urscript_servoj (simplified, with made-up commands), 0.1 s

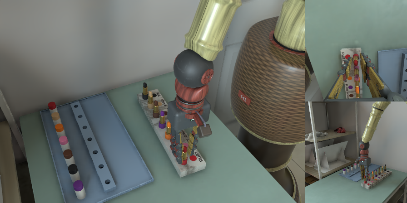R joints -16 25 30 102 -1 23 109, 517 138 859, 0 -1 -100, 100 -5 0, 28. Torso joints 274. Base. Camera 798 549 1480, -31 -68 -67, -91 42 0
servoj([-0.2770, 0.4362, 0.5187, 1.7821, -0.0098, 0.4040, 1.9087])
rq_move(202)
set_torso([0.274])
set_base([0.000, 0.000, 0.0000])

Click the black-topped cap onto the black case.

servoj([-0.2767, 0.4162, 0.5108, 1.7908, -0.0092, 0.4231, 1.9078])
set_base([0.000, 0.000, 0.0001])
